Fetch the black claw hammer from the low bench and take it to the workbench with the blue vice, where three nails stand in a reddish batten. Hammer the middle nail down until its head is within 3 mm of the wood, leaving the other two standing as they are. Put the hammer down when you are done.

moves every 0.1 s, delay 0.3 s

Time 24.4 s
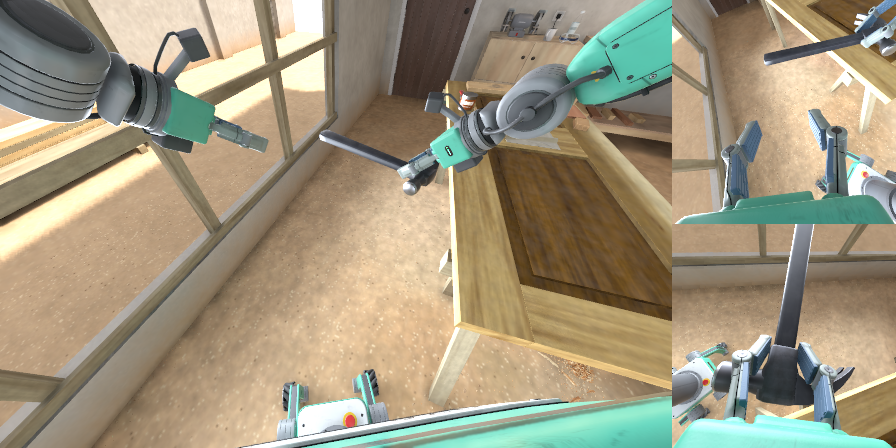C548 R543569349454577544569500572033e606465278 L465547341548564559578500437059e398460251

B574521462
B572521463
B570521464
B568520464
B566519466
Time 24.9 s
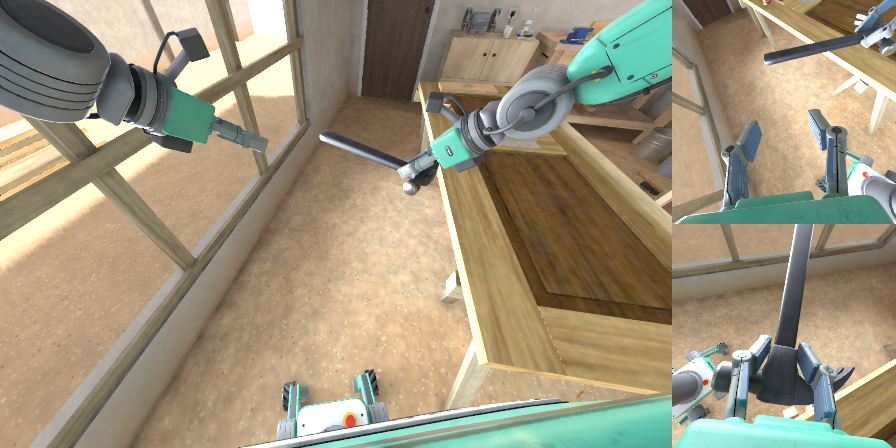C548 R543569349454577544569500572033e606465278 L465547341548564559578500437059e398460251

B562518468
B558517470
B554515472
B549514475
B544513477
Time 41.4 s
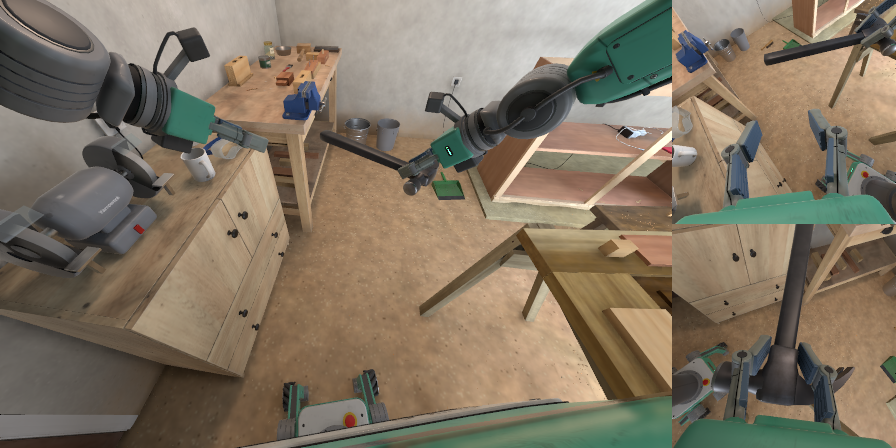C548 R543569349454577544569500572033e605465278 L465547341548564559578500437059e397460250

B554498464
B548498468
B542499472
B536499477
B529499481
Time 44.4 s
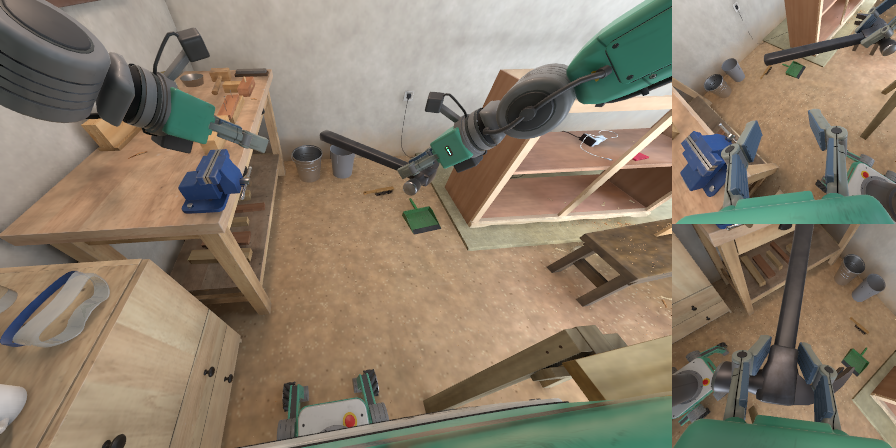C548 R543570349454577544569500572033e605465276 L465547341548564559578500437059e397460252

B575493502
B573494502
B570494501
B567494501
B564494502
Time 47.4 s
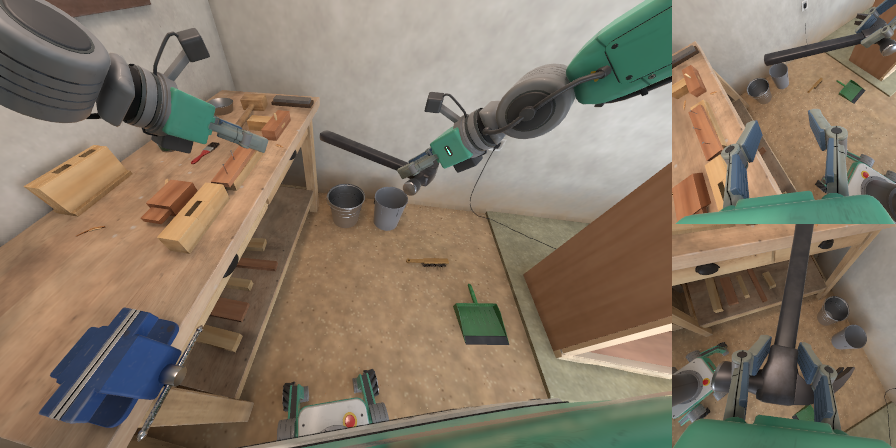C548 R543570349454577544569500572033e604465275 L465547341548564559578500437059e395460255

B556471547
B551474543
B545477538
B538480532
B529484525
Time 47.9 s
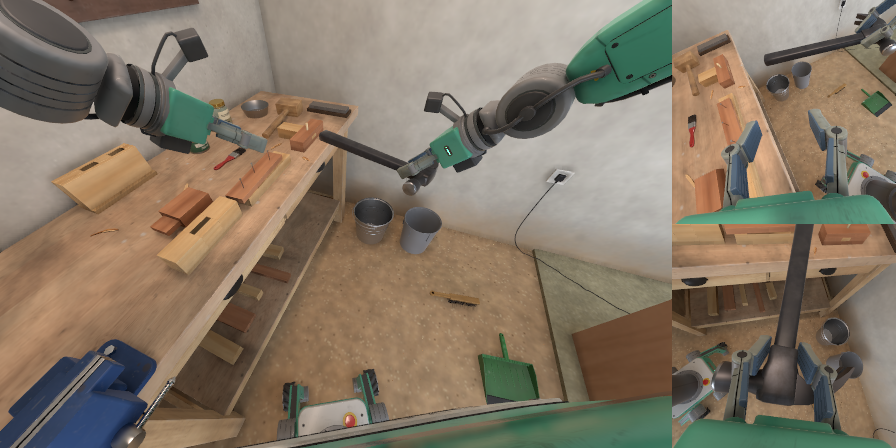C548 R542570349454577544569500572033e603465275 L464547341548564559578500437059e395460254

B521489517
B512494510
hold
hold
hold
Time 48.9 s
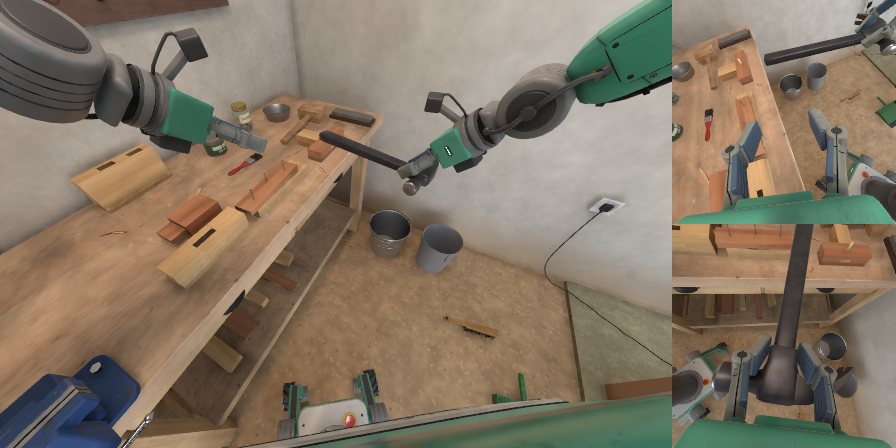C548 R543569349454577544569500572033e604465280 L465547341548564559578500437059e396460256

hold
hold
hold
B501496505
B502487514
B504476525
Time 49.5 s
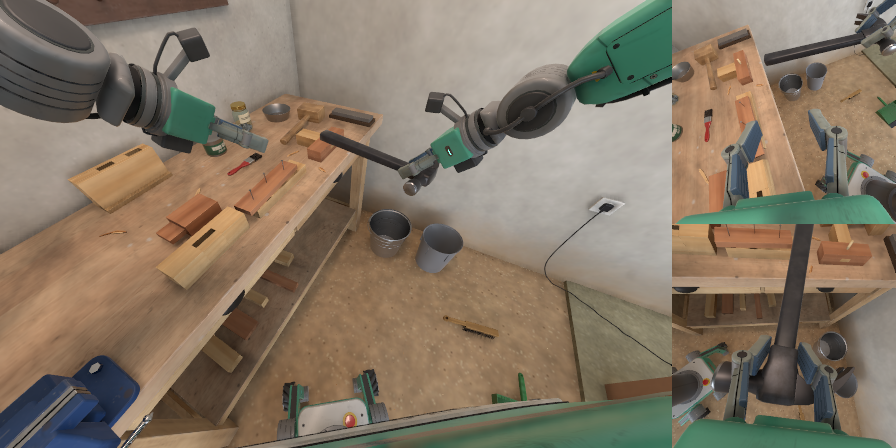C548 R543570349454577544569500572033e605465280 L465547341548564559578500437059e397460256

B506466535
B509457545
B511448555
B513442562
B514437568
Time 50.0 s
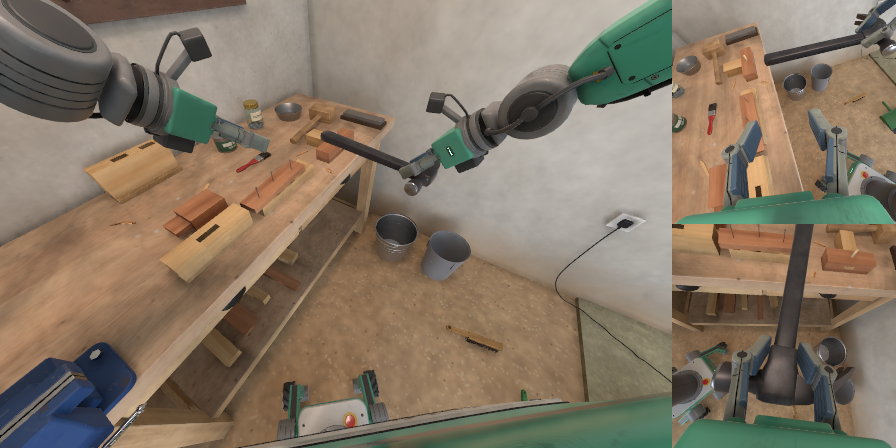C548 R544569349454577545569499572033e607465278 L466547341549564559578499437059e399460258

B515434573
B516431576
B517430577
B517430576
B516432574
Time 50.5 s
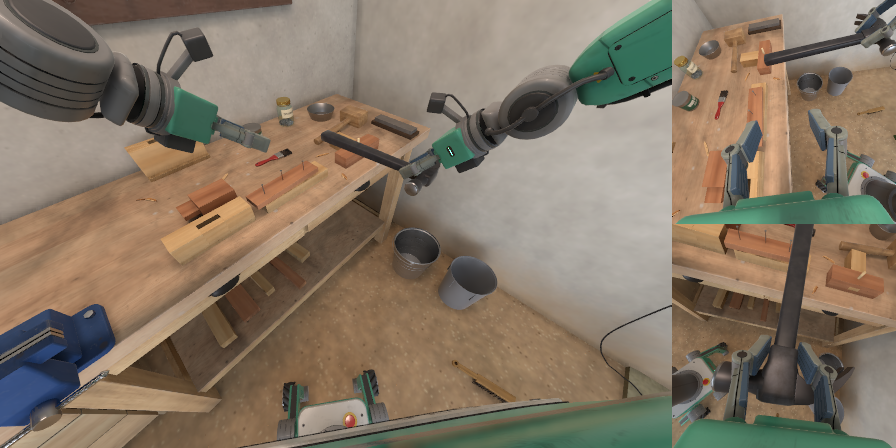C548 R544570349454577544569500572033e604466277 L466547341548564559578500437059e395460259

B515435570
B513441564
B512447557
B510455549
B507464539
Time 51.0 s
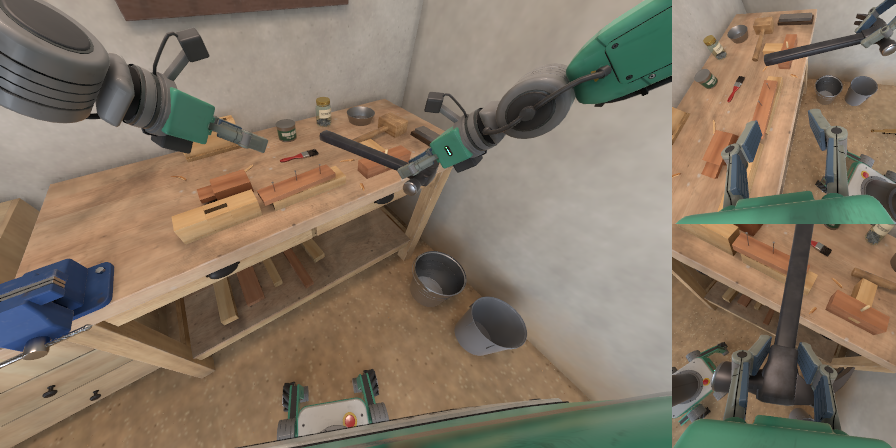C548 R543570349454577544569500572033e602465277 L465547341548564559578500437059e393460258

B505473529
B503483518
B501493508
hold
hold
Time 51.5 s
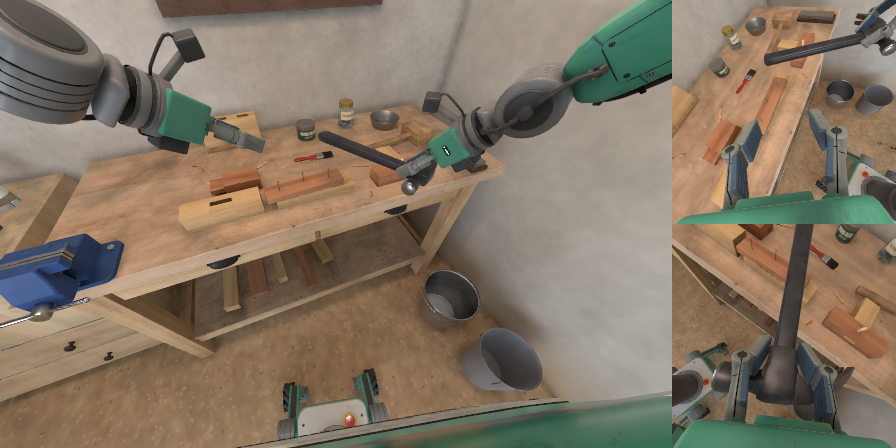C548 R541570349453577544569500572033e601465279 L463547341548564559578500437059e392461256

hold
hold
hold
hold
hold
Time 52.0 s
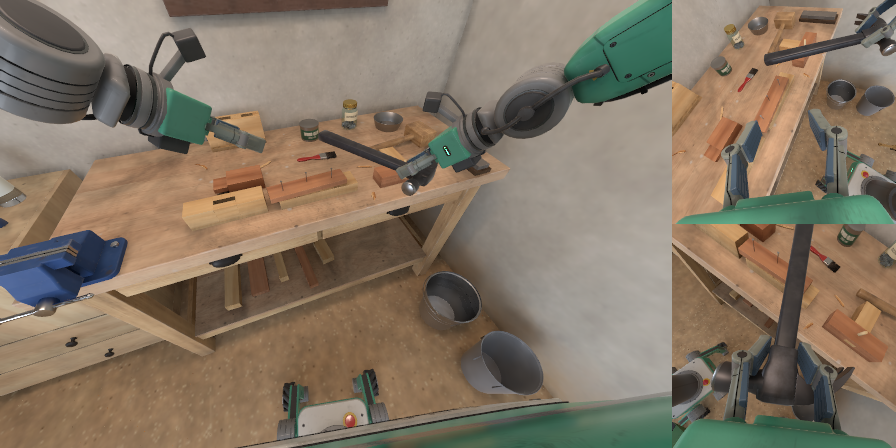C548 R542569349454577544569500572033e603464280 L464547341549564559578500437059e396461256

hold
hold
hold
L500499498
L504499498501501499500
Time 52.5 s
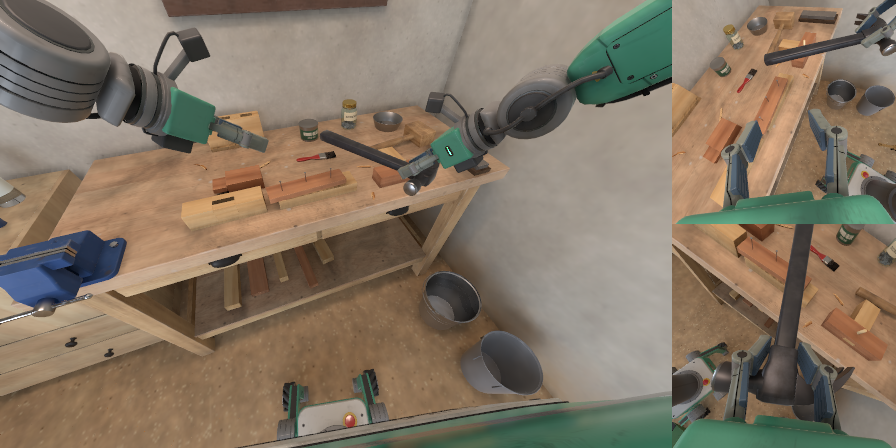C548 R543570349454577544569500572033e605465280 L465547341548564559578500437059e396460256

R500497498 L511499499502502499500
L518499500503503498500
L525499500504504497500e492516521
L530499499505505496500e486523525
L532498498505505495500e485527528
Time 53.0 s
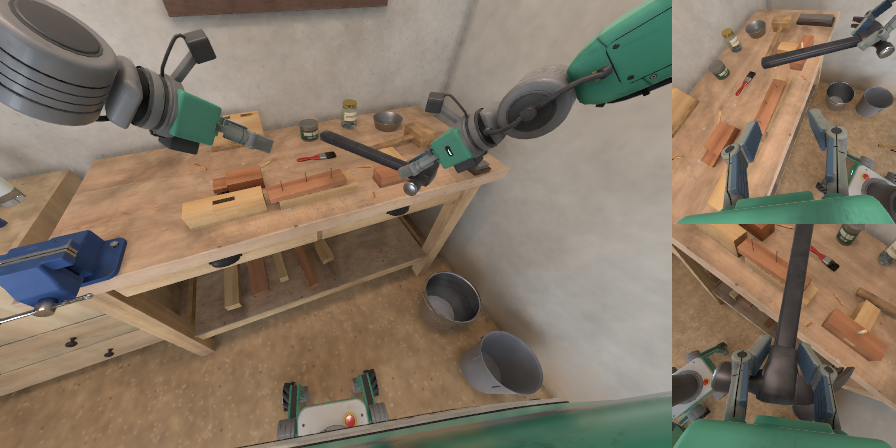C548 R543570349454577544569500572033e605465280 L468547341550563559576500435059e396461257

L533496498506504494500e485531529
L532493497506503494500e483536530
L528492497505502495500e482541530
L523490498504500496500e481544529
L516490498503499497500e482548527
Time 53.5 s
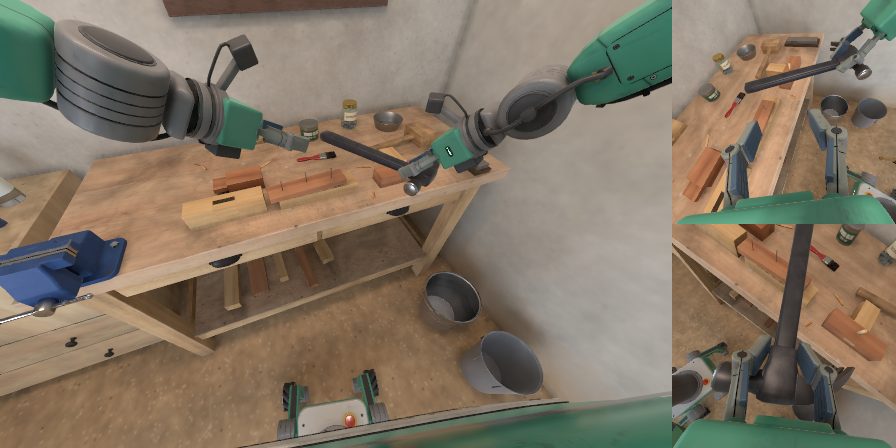C548 R543570349454577544569500572033e605465280 L484547341559554561572500430059e392471269

L508490498502499499500e481550523
L500491498500499500500e480551518
L493492498499498501500e482551514
L487495498498498502500e483550510
L483497497496500504500e485548507
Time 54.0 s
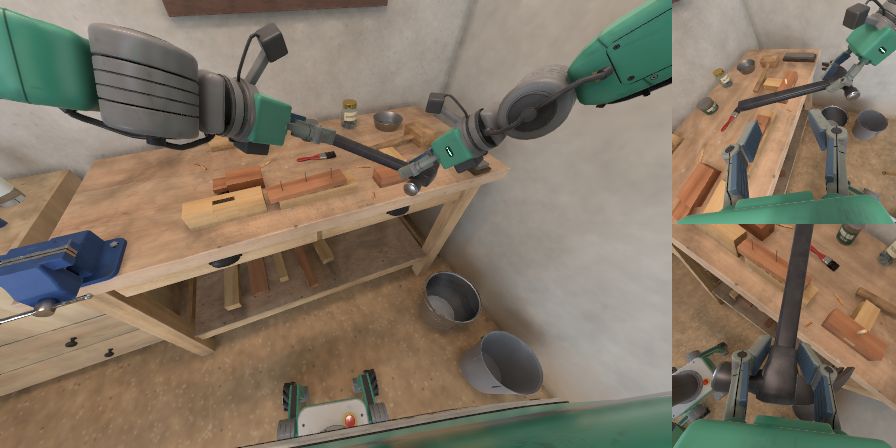C548 R543570349454577544569500572033e605465280 L494543341560549563572501431059e383493282

L480499496495501504500e485545503
L478501495495501504500e486541500
L478503495496502504500e489535498
R499496498 L480502494496503504500e491529497
L482502494496502504500e492526497
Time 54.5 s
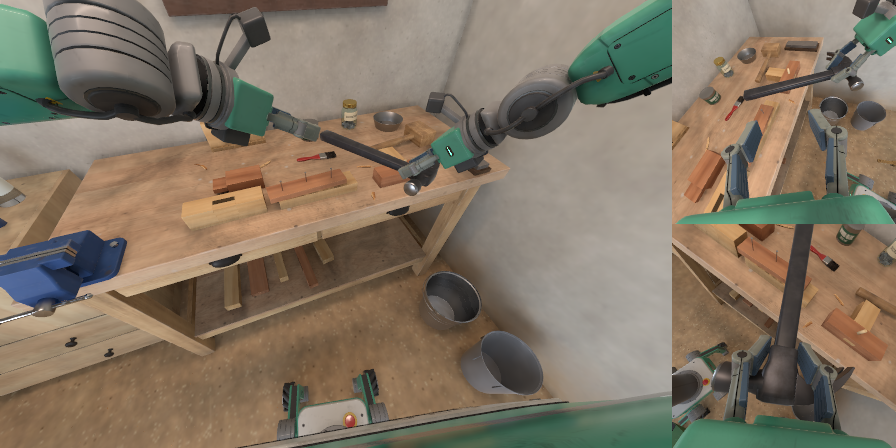C548 R543570349454577544569500572033e605465280 L486542340557556560573500432059e374516287

L485502495497502503500e496521498
L489502496498502502500e497515498
L494500497
hold
hold
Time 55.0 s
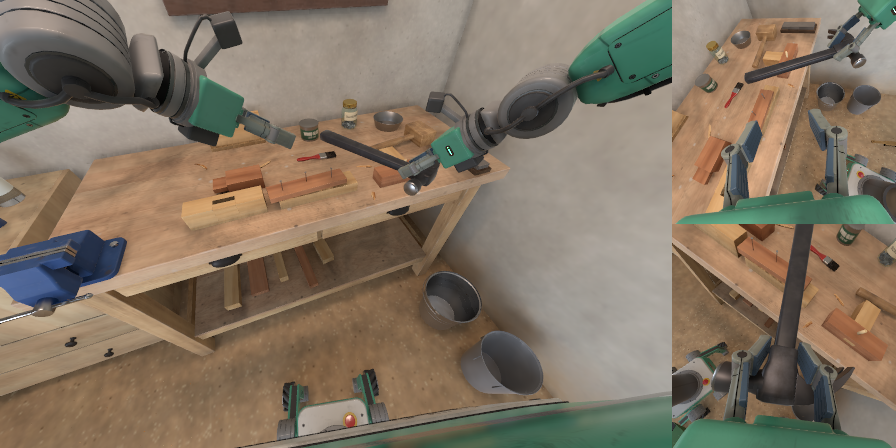C548 R543569349454577544569500572033e605465280 L477544339555564554570500429059e370531285

hold
hold
hold
L501498498
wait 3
R496496499505497501500
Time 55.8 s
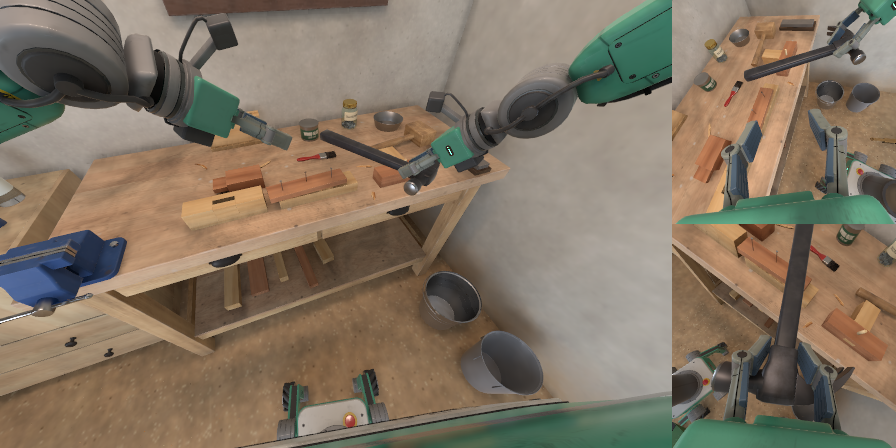C548 R543569349454577544569500572033e605465280 L476544338555564554570500428059e369532285

R493496501509494501500 L499498498
R490496502512491501500
R489496503514490500500
R488495503515490500500
R488495502515490501500
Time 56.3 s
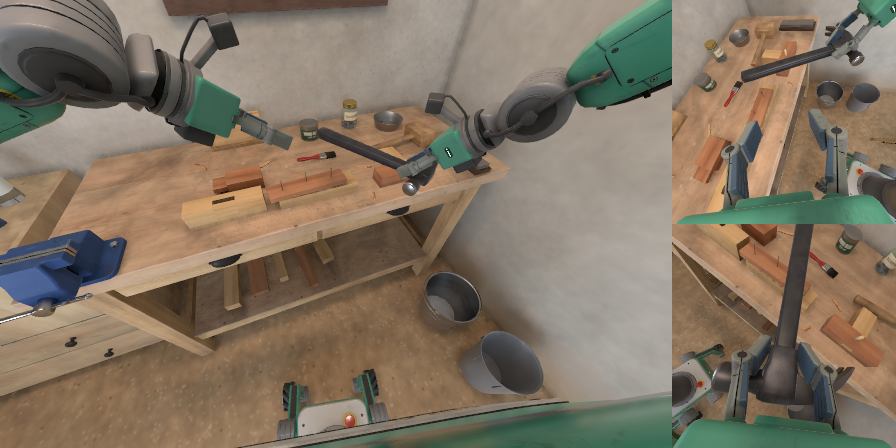C548 R542569350451574547566496575033e603464280 L477544338555564554570500428059e369532285

R488495502515490501500
R489496503515490501500
R488496504515490501500
R488496503515490501500
R488496503515489501500
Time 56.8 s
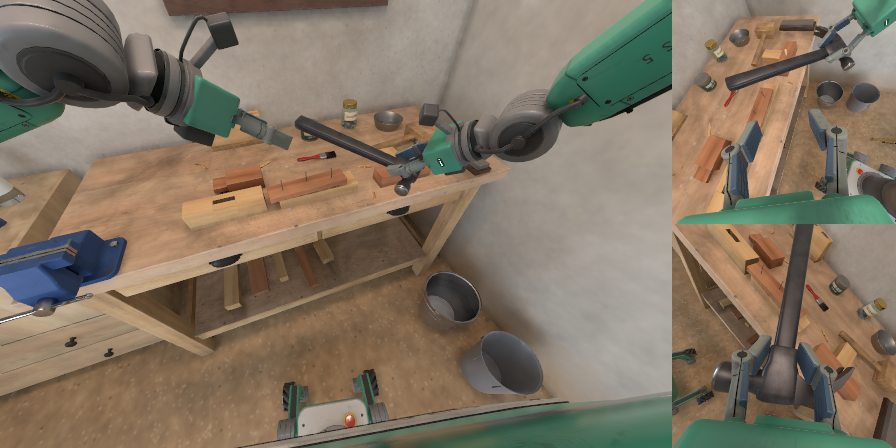C548 R536569352442561554552476582033e592463284 L476544338555564554570500428059e369532285

R488496502515489501500
R489496503515490501500
R489496503515490501500
R489495503515490501500
R488495502515490502500
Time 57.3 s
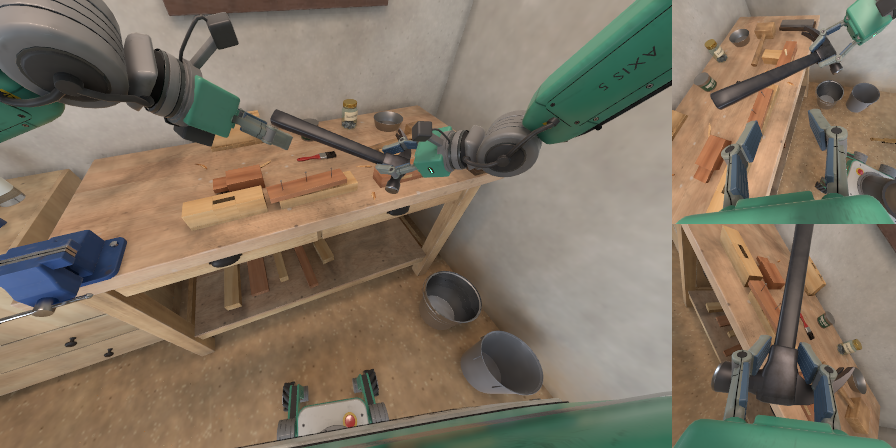C548 R530568355431546556536455582033e588467290 L476544338555564554570500428059e369532285

R488496502515490502500
R488497502515489502500
R489496503515489501500
R489496503515490501500
R488495502515490501500
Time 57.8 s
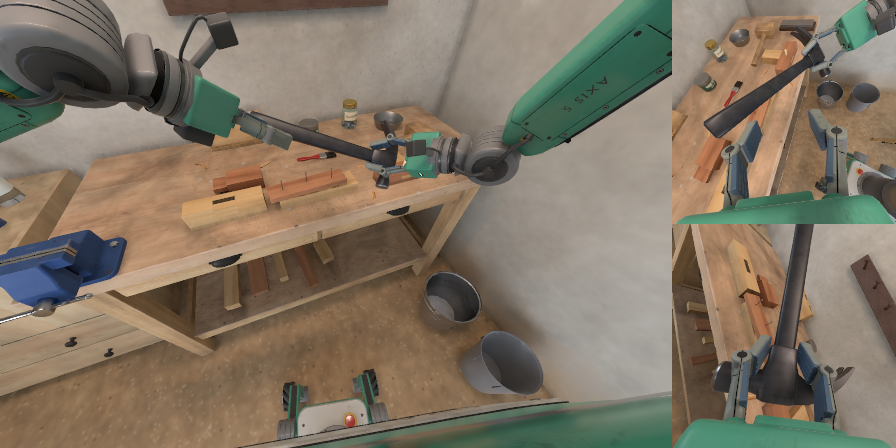C548 R524567357420531552522434572033e586474297 L476544338555564554570500428059e369532285

R488495502515490502500
R488496502515490502500
R489497502515490502500
R489496502515490501500
R489496502515490501500
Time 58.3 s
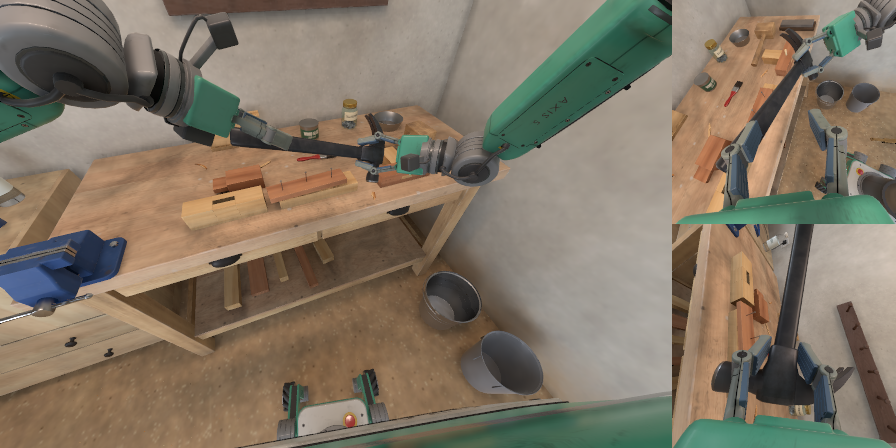C548 R517567359411518542509417555033e585480303 L476544338555564554570500428059e369532285

R488496502515489501500
R488496502514489502500
R488496502514490502500
R489496502514491502500e488515510 L501500498499500500497
R490496502513491501500 L502511499
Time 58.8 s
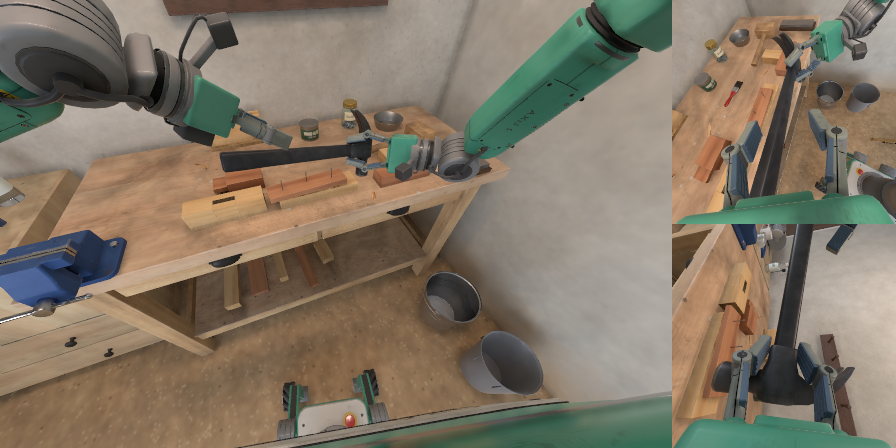C548 R512566361404508527501405532033e583487308 L476544338555564554570500428059e369532285

R491497501512492501500 L503523501500500500496
R492497501510493501500 L504533502
R495497500507495501500 L504534503e502524501
R497496499504497501500 L504532502
L504527501500500500497
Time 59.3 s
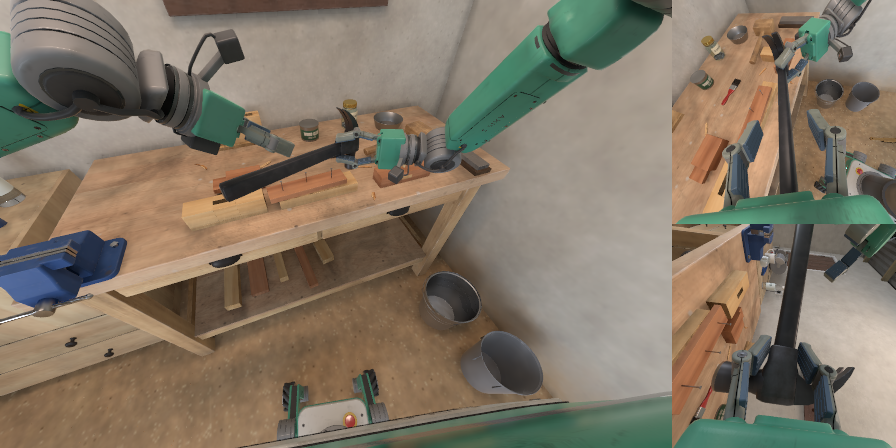C548 R506566363401503511498400508033e578494312 L477549338555565553570500428055e369534285

R500497498 L503521500
L503516500
L502508500
hold
hold
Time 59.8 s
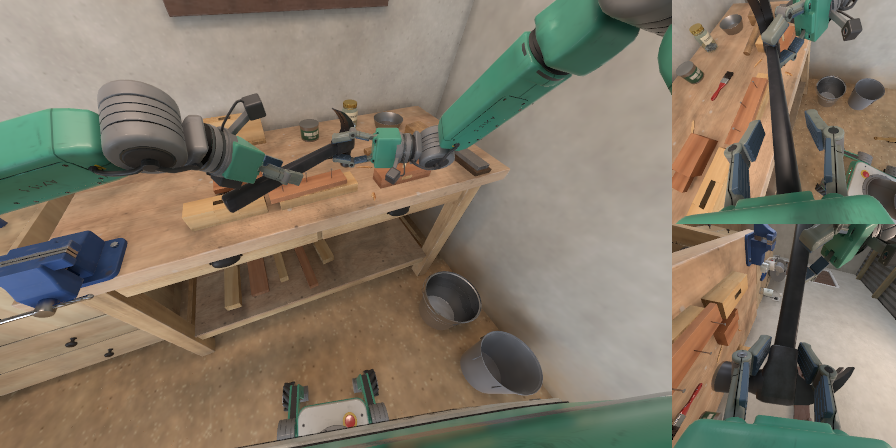C548 R504566363400502506498400501033e577496313 L479565340555565553570500428052e370544285

hold
hold
hold
R502497498
R503497498
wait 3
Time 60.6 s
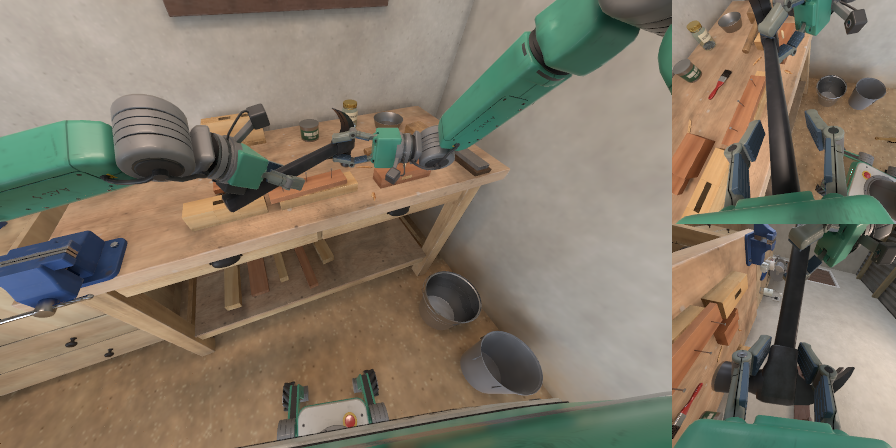C548 R505566363400502506498400501033e577496313 L479568340555565553570500428052e371545285

L499499500500501499495
L499499501500501498460
L499499501500501499460
L500498499500501500460
L501498499500500500463
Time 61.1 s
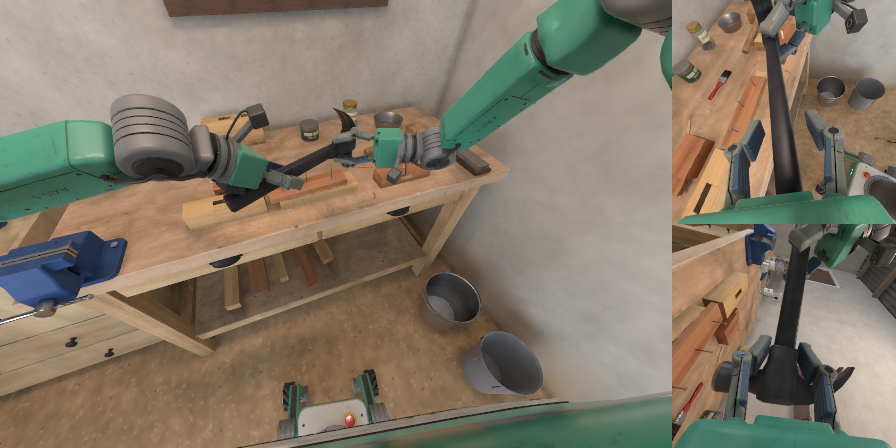C548 R505567363400502506498400501033e577496313 L479568341556564553569499428052e370545285

hold
hold
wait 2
R500498497500499500540
R501498497500499500540
R501498498500499500540
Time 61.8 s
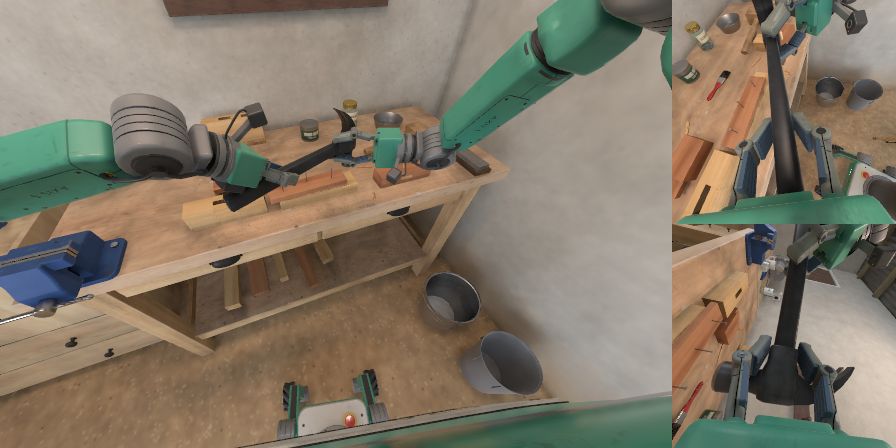C548 R505566364400502506498400501033e577495313 L479568341557564552569498427021e370545284

R501498498500500501536
hold
R501499498500500500500
R508498496
R521498492
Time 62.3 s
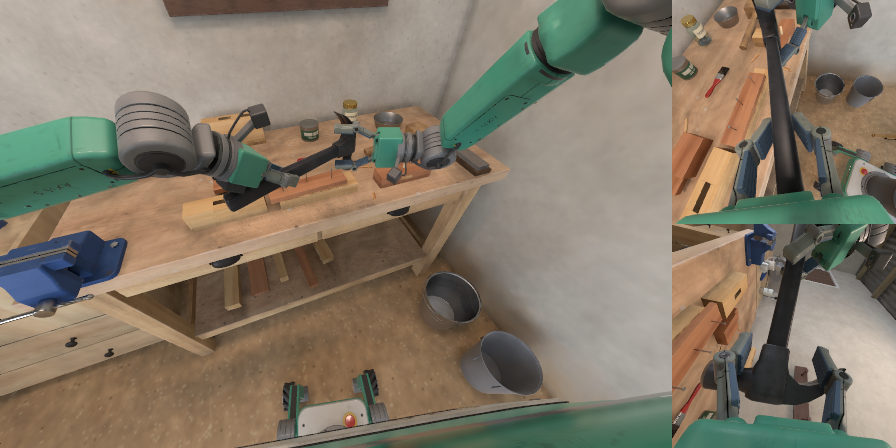C548 R505566363400501506499400501074e577495313 L479569341555566551569498428021e371545285

R535498488
R544497487e523496495
R549497489e523497495 L500496499503498498500
R551496494e525500495 L497497502505493497500
R551495498500500501500e526503496 L495497504506488496500
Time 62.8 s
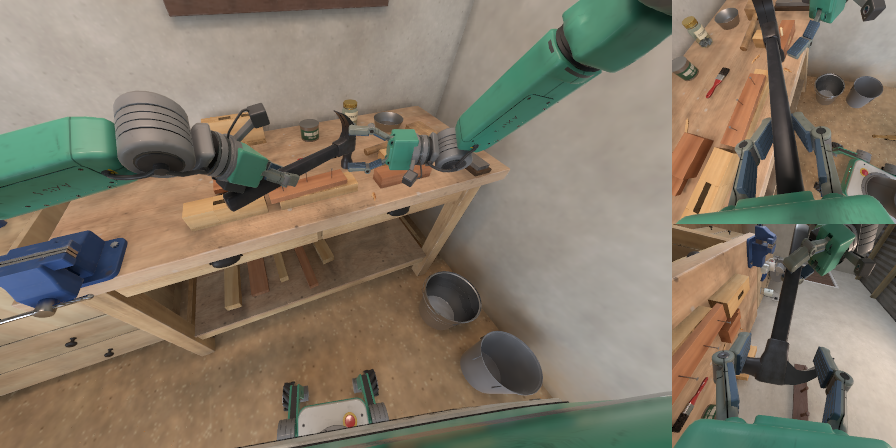C548 R515566360400502506498400501076e583494312 L479568341555566551569498428021e371545285

R551494501e525505497 L494499505507486496500
R548494502501499501500e523506497 L493498506508485496500
R544495503501499501500e521507498 L492498506508485496500
R537496502e517508499 L492498507508484497500
R529495501e513506499 L492497507508484497500
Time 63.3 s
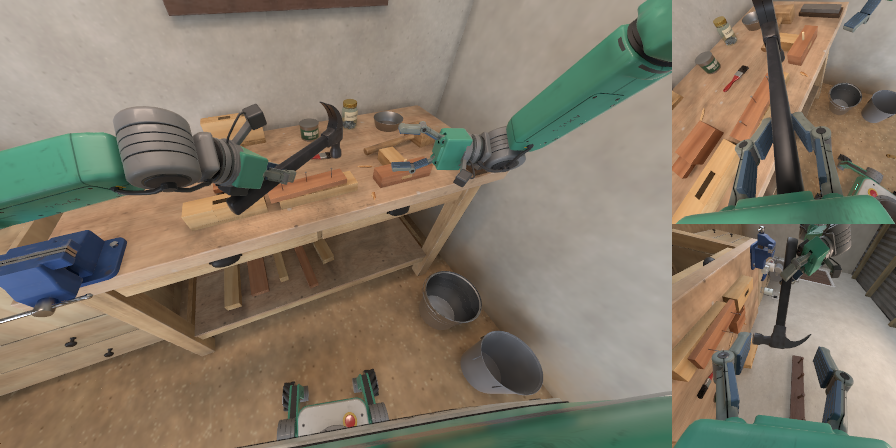C548 R540564358400501507499400501076e596492308 L476568344546560565581500442021e371548285

R519497500e508506500 L492498506508485497500
Re503505501 L492497505508487497500
R500498498 L493497504507489497500
L494498502506491497500
L496497501505494498500
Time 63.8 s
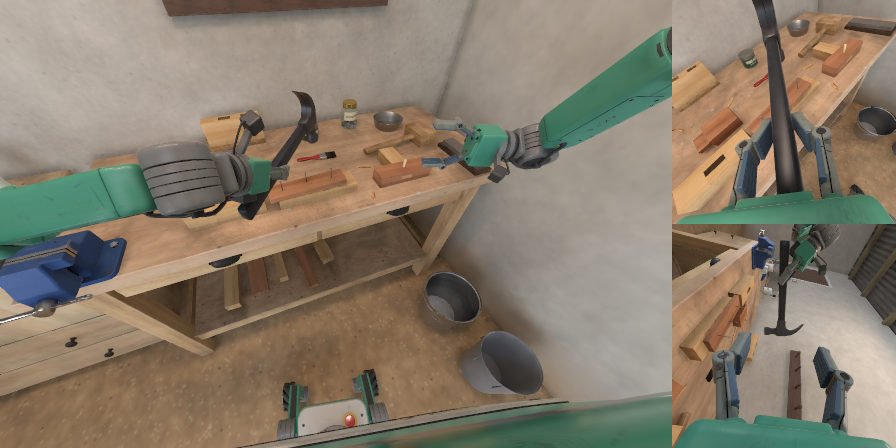C548 R556563359400500506500400501076e604493306 L472569348527551582595501468021e375554287

R499498498 L498497499
hold
hold
hold
hold
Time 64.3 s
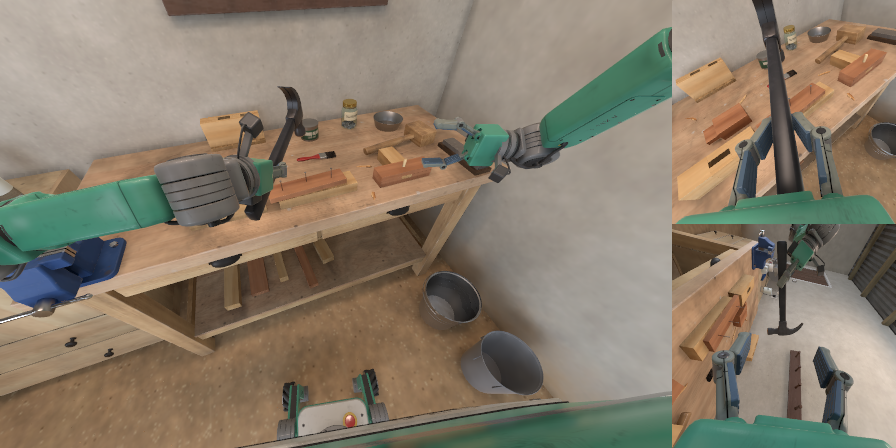C548 R556563359400500506500400501076e604493306 L471569350518547587598500480021e379557289

L499496498
R498498498 L498495498
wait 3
L504500496502499500500
L507504494
L506503495
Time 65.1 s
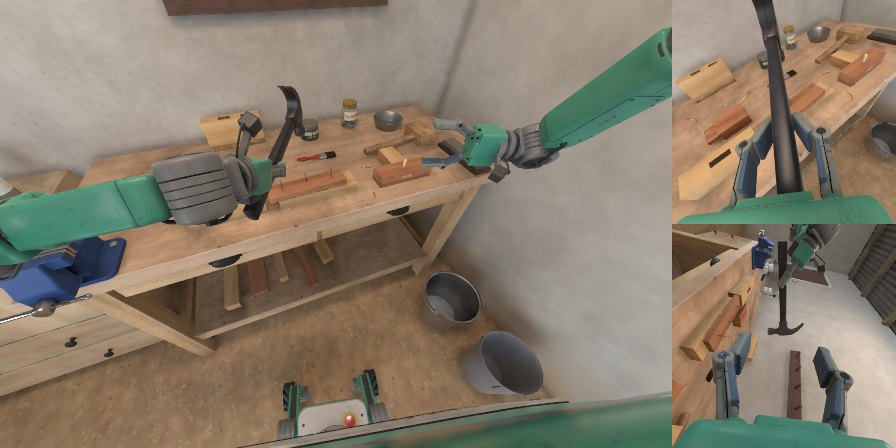C548 R556563359400500506500400501076e604493306 L470568350518547587598500479021e378557289

L501499497503500500500
hold
hold
L498564497479500504500e507518498
L498614494460500507500e514530498
L498574494475500504500
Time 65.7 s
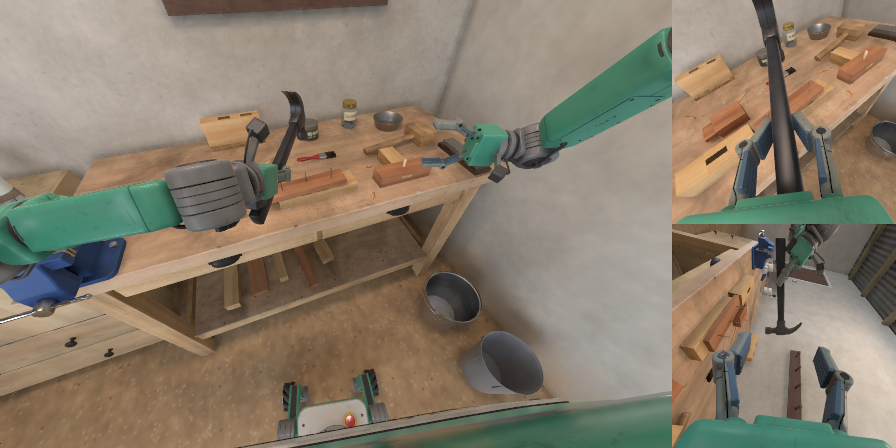C548 R556563359400500506500400501076e604493306 L472570349517547586598501481021e381558290

L498484499505500498500
L499436501521500496500
L500438499522500496500
L500447500520500496500e497493500
L499469499
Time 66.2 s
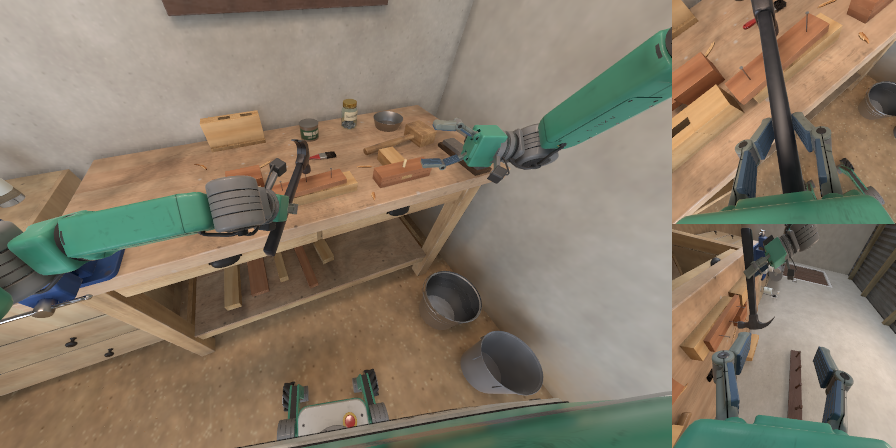C548 R555563359400500506500400501076e604493305 L472593348514569571598501480021e383564289

L499542496485500502500
L499600494465500506500e514524500
L499566495478500504500
L499482500507499499500
L499435501522500496500
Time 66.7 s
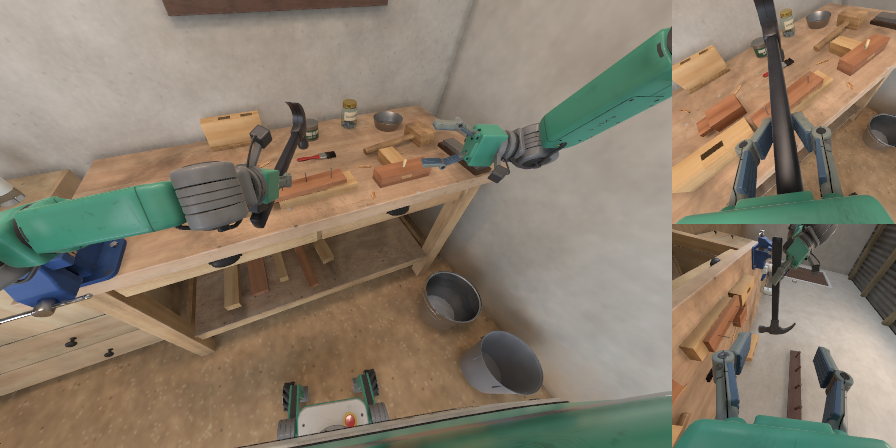C548 R555563360400500506500400501076e604493306 L472579349516557580598500480021e381560290

L499437499522500496500
L499446501521500496500e495493499
L499471499
L499543497485500503500
L499601494465500506500e513524500
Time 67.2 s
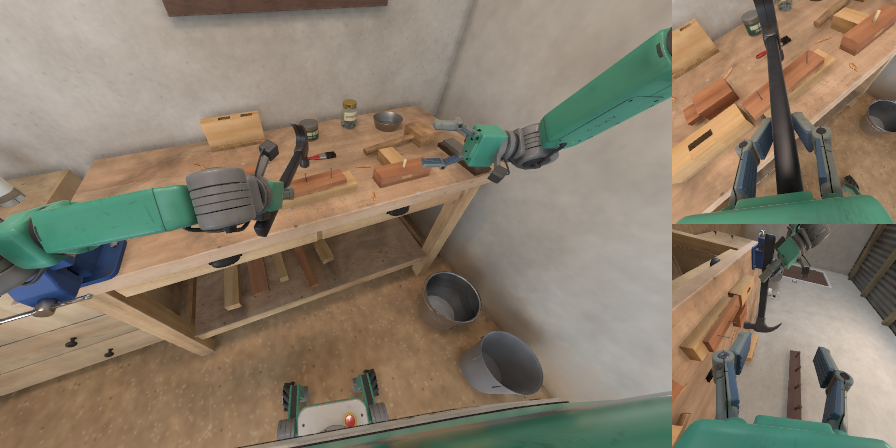C548 R555563359400500506500400501076e604493306 L472581349516558580598500481021e381560290

L499566495478500504500e509518499
L499482500508500498500e497498498
L499434501522500496500e492484500
L499436499522500496500e493486500
L500446501520500496500e495490500
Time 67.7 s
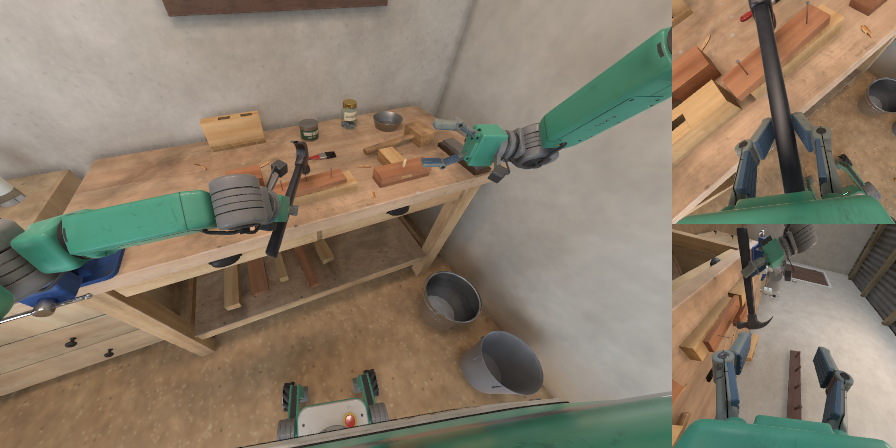C548 R555563359400500506500400501076e604493306 L472599348513574566598501480021e384565289

L500460499516500497500e496494500
L499476498510500498500
hold
hold
hold
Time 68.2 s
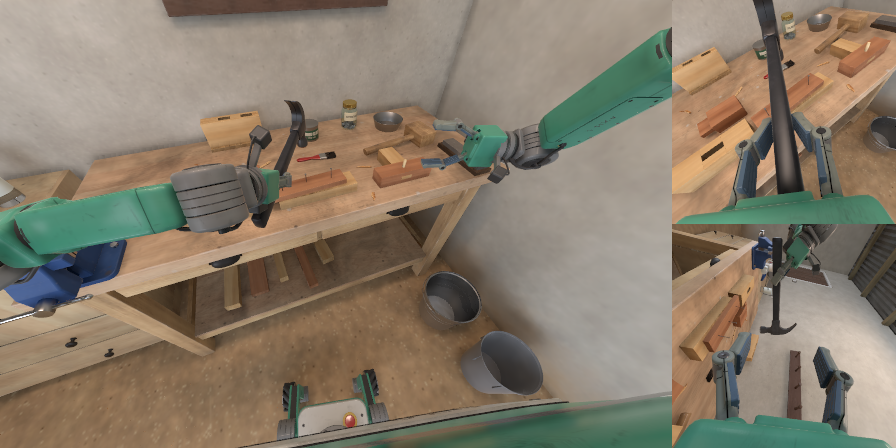C548 R555563359400500506500400501076e604493306 L472573349517549585598500481021e381559290

L500497499
hold
L499508498499500500500
L499566496478500503500
L498615494461501506500e513530497
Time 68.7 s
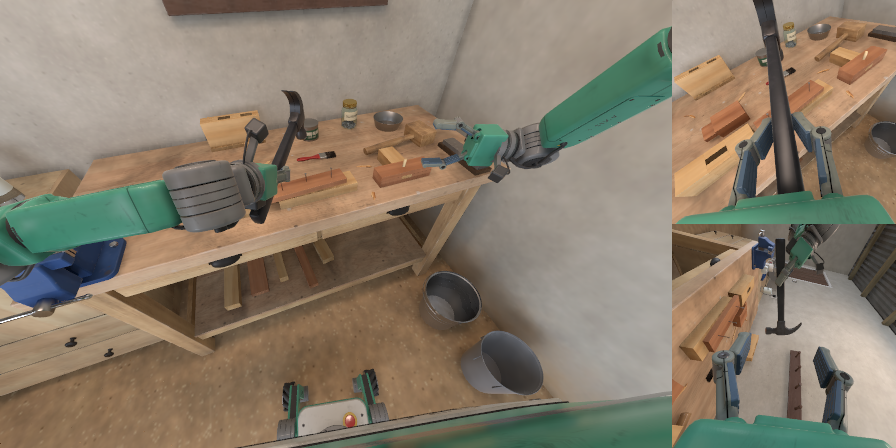C548 R555563359400500506500400501076e604493306 L472571349517547587598500481021e380558290

L498569494478500503500
L499480499509500498500
L500426500525500495500
L500427499526500495500
L500445500521500496500e495493499
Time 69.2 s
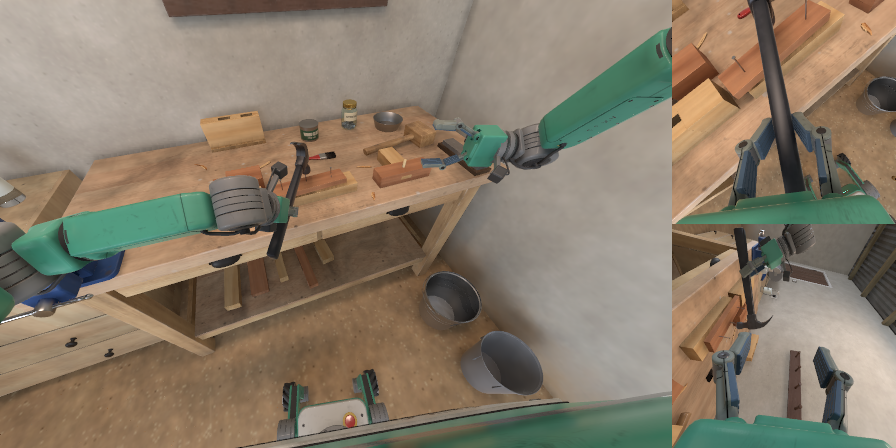C548 R555563359400500506500400501076e604493306 L472601348514574566598499480021e383566288

L499481499508500499500
L498554498481500504500
L498606495464500507500e514525500
L499565495478500503500
L499480499508500498500
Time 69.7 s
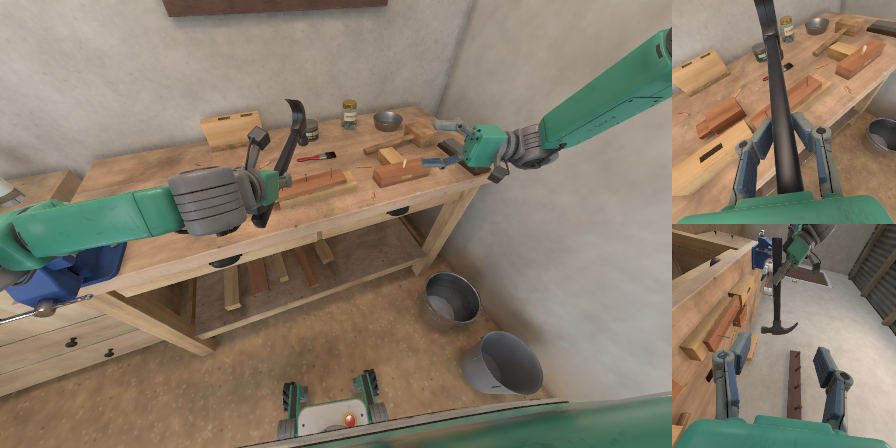C548 R555563359400500506500400501076e604494306 L472574348518550585598499480021e380560289

L500427501524500495500
L500428498525500495500e492486500
L500444500521500496500e495494499
L499480498509500498500e498501498
L498552498483500503500e506512499
